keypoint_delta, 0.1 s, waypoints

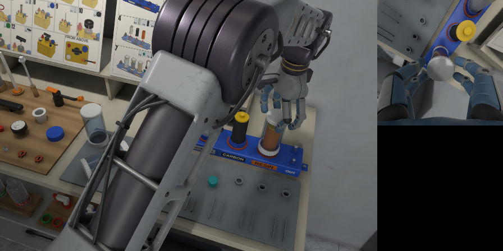R 238 579 598, -1 100 0, -30 0 95, 56, tips 18 -36 146, 18 36 147, -18 36 147, -18 -36 146. Camera 748, 1 72 70, 100 -2 0

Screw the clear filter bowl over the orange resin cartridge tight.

R501500501536500533461499463t500500500i500500499m500500500r500500500
